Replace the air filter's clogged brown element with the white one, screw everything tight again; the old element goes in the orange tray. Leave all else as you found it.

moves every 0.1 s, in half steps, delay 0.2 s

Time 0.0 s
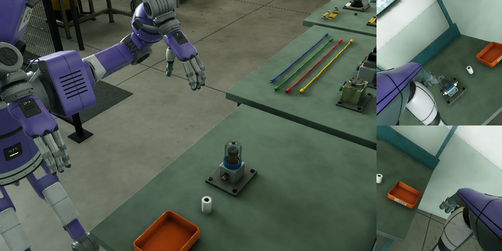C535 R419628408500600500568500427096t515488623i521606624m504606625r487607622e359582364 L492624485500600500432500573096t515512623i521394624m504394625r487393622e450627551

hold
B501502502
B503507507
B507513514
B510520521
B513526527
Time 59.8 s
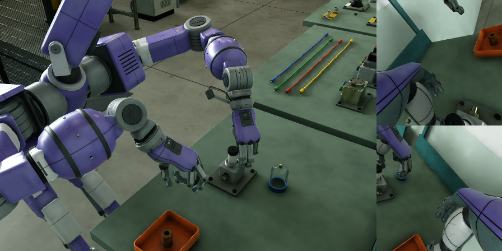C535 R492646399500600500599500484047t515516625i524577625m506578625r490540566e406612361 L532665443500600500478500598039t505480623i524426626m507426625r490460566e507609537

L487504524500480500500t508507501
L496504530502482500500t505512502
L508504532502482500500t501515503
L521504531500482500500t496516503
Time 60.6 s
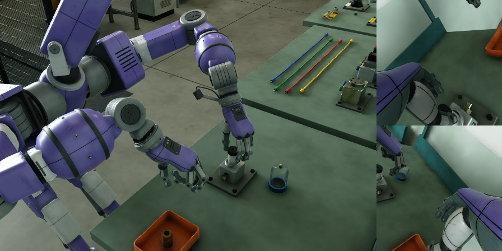C535 R492646399500600500599500484047t515516625i524577625m506578625r490540566e406612361 L530665449500600500454500589047t524488625i524426626m507426625r490460566e504607544

L516498479500482498500t492488499
L507500475498482500500t497485499
L495500475500484500500t504484499
L483500480500482500500t510487500
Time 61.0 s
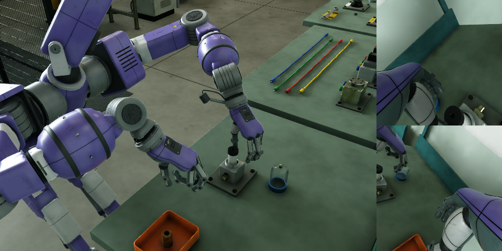C535 R492646400500600500599500484047t515516625i524577625m506578625r490540566e406612362 L536666448500600500443500582052t508493624i524426626m507426625r490460566e505605540

L476500489500482500500t511492500
L471500501500480500500t511501502
L475504515500480500500t509506502
L482504527500482500500t506510503
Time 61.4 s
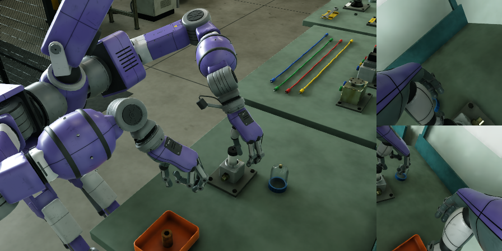C535 R492646399500600500599500484047t515516625i524577625m506578625r490540566e406612361 L534665444500600500433500575030t510471622i524426626m507426625r490460566e506603536

L493504535502482500500t502514503
L505504538502482500500t497514502
L519504536500482500500t494512501
L531504530500482500500t493506500
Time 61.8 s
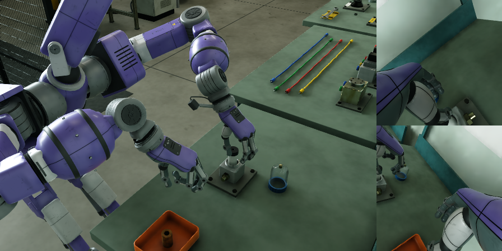C535 R492646399500600500599500484047t515516625i524577625m506578625r490540566e406612361 L530665448500600500424500565034t524475624i524426626m507426625r490460566e505602538

L538502516500482500500t492500500
L539500499500482500500t493496499
L532500482500482498500t495493499e510500467
L522500472500482498500t499492499e512500458
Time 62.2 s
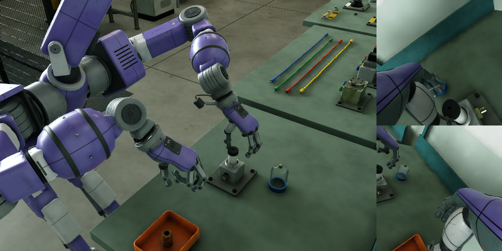C535 R492646400500600500599500484047t515516625i524577625m506578625r490540566e406612362 L535666453500600500416500555049t517491625i524426626m507426625r490460566e504602541

L505500466500482500500t502492500
L490500467500482500500t506493500
L474500475500482500500t508497501
L466502487500482500500t507502501
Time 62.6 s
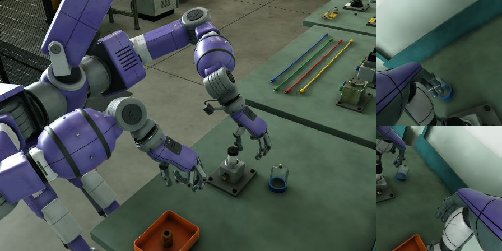C535 R492646399500600500599500484047t515516625i524577625m506578625r490540566e406612362 L540666449500600500410500543040t507481623i524426626m507426625r490460566e506602533

L463502503500482500500t506505501
L466502518500482500500t503506501
L472500527500484500500t500506501
L480500531500486500500t498505501
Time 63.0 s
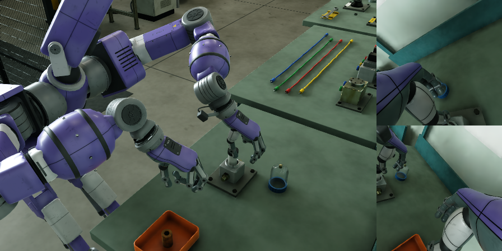C535 R492646399500600500599500484047t515516625i524577625m506578625r490540566e406612361 L534666446500600500405500532035t517477624i524426626m507426625r490460566e506600528

L485502526500490500500
L491502517t497500500
L496502509502498500500t498498500
hold
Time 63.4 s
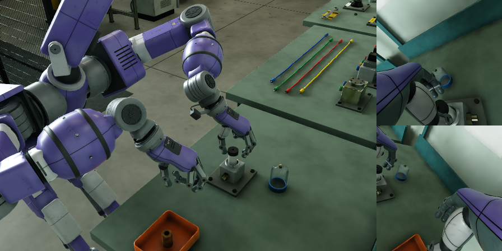C535 R492646399500600500599500484047t515516625i524577625m506578625r490540566e406612361 L529666452500600499402500522042t517483625i524426626m507426625r490460566e505599531

L498500500
hold
hold
hold
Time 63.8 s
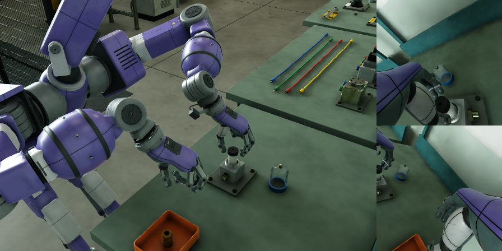C535 R492646399500600500599500484047t515516625i524577625m506578625r490540566e406612361 L529666453500600500402500521040t515481625i524426626m507426625r490460566e505599532

Lt500493500i500506500m500504501
hold
Lt500493499i500506499m500505500
Li500506500m500506500
Lt500499500i500505500m500506500
Li500504500m500505500
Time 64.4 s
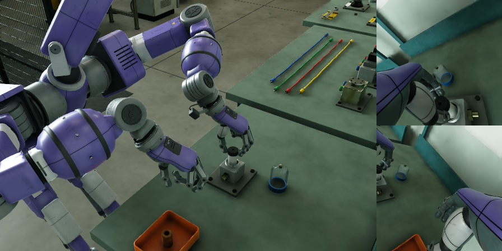C535 R492646399500600500599500484047t515516625i524577625m506578625r490540566e406612362 L529666453500600500402500521030t515476625i524432625m506430626r490460566e505598532

Lt500492498i500502499m500503498
Lt501479494i499507497m499507496r500500498
Lt503469489i498512496m499512494r500500497
Lt503469488i498514495m499514494
L502500500500514500500t503469488i498515495m500514494r500500497
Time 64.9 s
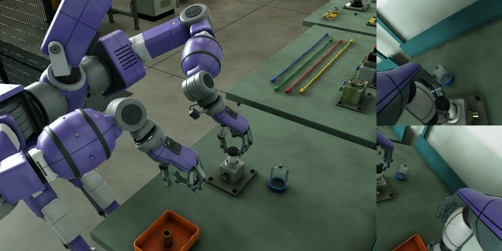C535 R492646399500600500599500484047t515516625i524577625m506578625r490540566e406612361 L529666453500600500402500521025t515474624i524435625m506434625r490460565e505598532

L502500498500542500500r500500497
L502498500500562500500
L502498500500568500500r500500497e491526555
L502500498500570500500
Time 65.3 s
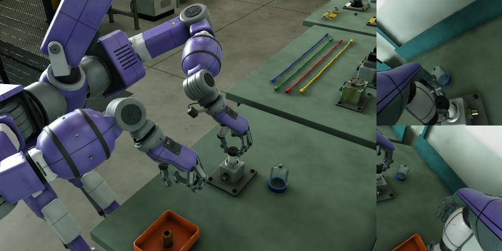C535 R492646399500600500599500484047t515516625i524577625m506578625r490540566e406612362 L528666453500600500406500533023t516473624i524436625m506434625r490460561e505599535

L502500498498570500500r500499497
L500500498498570500500
L500500498500572500500
L500500498500568500500t498469488m499512495r500499499
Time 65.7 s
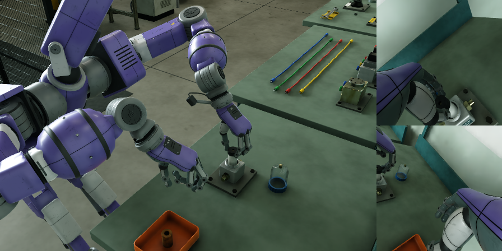C535 R492646399500600500599500484047t515516625i524577625m506578625r490540566e406612361 L529666453500600501432500574023t518473624i524435625m506435624r490460558e503604545

L498500498500568500500e508530502
L498500500500570500500t494469488m500511496r500499499
L500500500498570500500
L500498498498556500500t491471488r500499499
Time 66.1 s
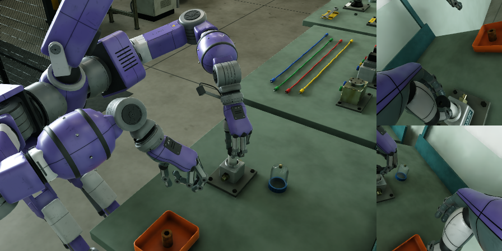C535 R492646399500600500599500484047t515516625i524577625m506578625r490540566e406612361 L529666453500600501476499597021t522473624i524436625m505436624r490458557e504608547

L500498498500530500500
Lt488471488
hold
Lt486471488
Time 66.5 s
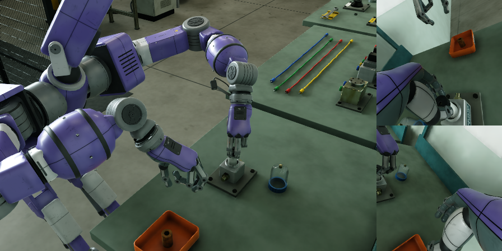C535 R492646399500600500599500484047t515516625i524577625m506578625r490540566e406612362 L529666453500600500512500599020t525472624i524436625m505437625r490457556e506612544

Lt495485496i499508498m501506498
Lt501500500i500500501m500501500
Lt500501500i500499500m500499500
Lt499501500i500498500m500498500
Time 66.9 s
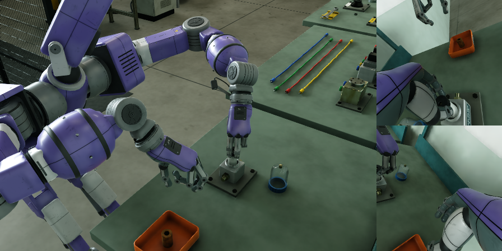C535 R492646399500600500599500484047t515516625i524577625m506578625r490540566e406612362 L529666453500600500513500599021t525472624i524435625m505436625r490457555e506612544

Lt498501500m500497500
Lt498502500i500497500m500497500
Lt494508500i500492500m500491500r500502504
Lt491515499i500486500m501486500r500501505
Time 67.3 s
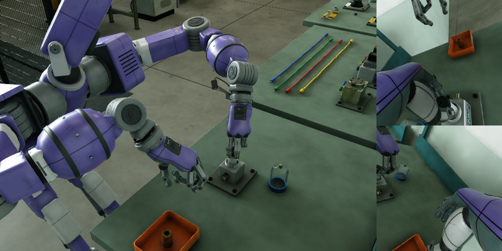C535 R492646399500600500599500484047t515516625i524577625m506578625r490540566e406612361 L529666453500600500514500599026t526475624i524433625m505434625r490457555e506612544

Lt491518500i500483500m501483501r500501506
Lt495515500i499485500m501485500r500501506
Lt498508500m500490500r500501505
Lt499503500m500495500r500501504
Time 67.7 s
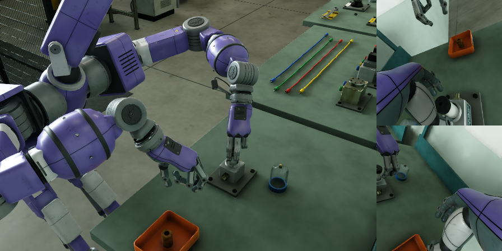C535 R492646399500600500599500484047t515516625i524577625m506578625r490540566e406612361 L529666452500600500514500599058t517491624i524417626m506418625r490459561e506612543

hold
hold
L500488500
L502464500
L511452498500494500500
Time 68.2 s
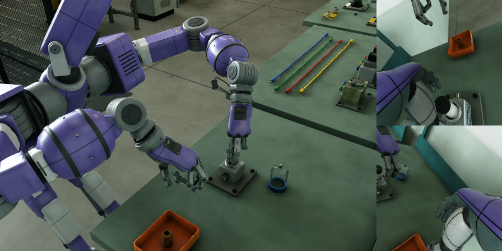C535 R492646399500600500599500484047t515516625i524577625m506578625r490540566e406612362 L529666453500600500514500599070t515496624i523411626m506411625r490460566e506612543

L530462492500484500500
L545478486500476500500
L552494484500470500500
L554502484500466500500
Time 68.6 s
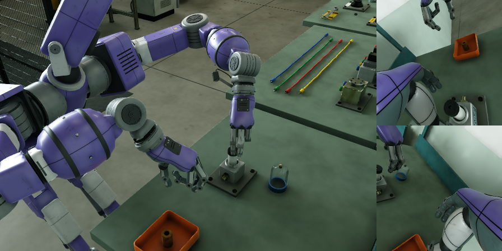C535 R492646399500600500599500484047t515516625i524577625m506578625r490540566e406612362 L532658452500600500509500600070t515496624i523411626m506411625r490460566e505609542

L556502483500464500500
L554502482500464500500
L552504484500466498500
L554504484500466498500
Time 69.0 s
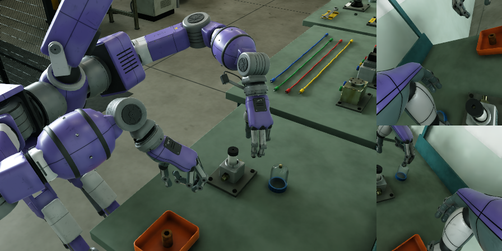C535 R492646399500600500599500484047t515516625i524577625m506578625r490540566e406612361 L543658448499600500484500599070t515496624i523411626m506411625r490460566e507607537

L554504484500466498500
L552512484498468498500
L545526486500474498500
L534536490500480500500
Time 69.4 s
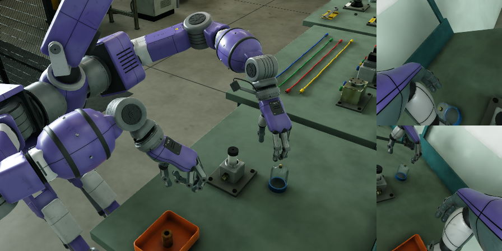C535 R492646399500600500599500484047t515516625i524577625m506578625r490540566e406612361 L555659444499600500460499592070t515496624i523411626m506411625r490460566e508604530

L519542496
L509534498
hold
hold
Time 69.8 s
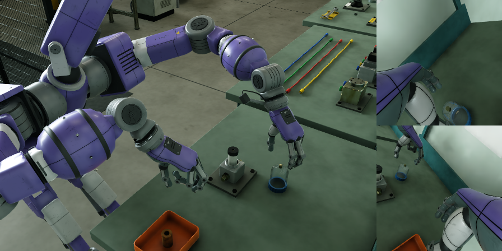C535 R492646399500600500599500484047t515516625i524577625m506578625r490540566e406612361 L562665442499600500447500585070t515496624i523411626m506411625r490460566e509606524

L498500500
hold
L500512500t500494500i500504500m500505500
L500532500
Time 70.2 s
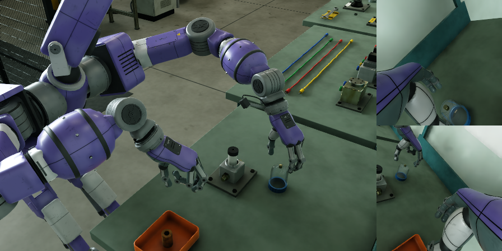C535 R492646399500600500599500484047t515516625i524577625m506578625r490540566e406612362 L562667442500600500447500585070t515496624i523411626m506411625r490460566e509607524

L500548500t500494500i500504500m500505500
L500552500t500495500i500504500m500505500
L500544498t500495500i500505500m500505500e504526501
L500536500m500505500
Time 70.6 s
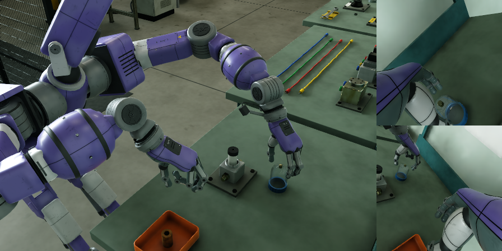C535 R492646399500600500599500484047t515516625i524577625m506578625r490540566e406612361 L562675442500600500448500585060t515490624i523415625m506416626r490460566e510609523

L500526500t500496500i500505500m500505500
L500518500t500496500i500505500m500505500
L500510500t500496500i500505500m500505500
Lt500501500i500505500m500505500
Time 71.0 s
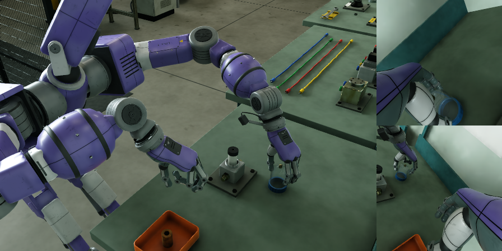C535 R492646399500600500599500484047t515516625i524577625m506578625r490540566e406612361 L562682442500600500448500585049t515485624i523421626m506422626r490460566e511614523

Li500505500m500500499
Lt500496500i500502500m500502499
Lt501485498i500504499m500505498r500500498
Lt501477496i499507498m500510498r500500497
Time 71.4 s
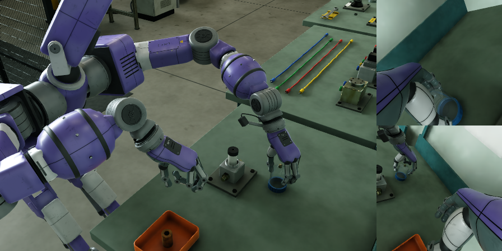C535 R492646399500600500599500484047t515516625i524577625m506578625r490540566e406612361 L562682442500600500448500585046t515486624i523426626m506425625r490460566e511614523

Lt501477495i499509498m500510497
Lt501478495i499511498m500512497r500500497
L500494500r500500497
L500484500
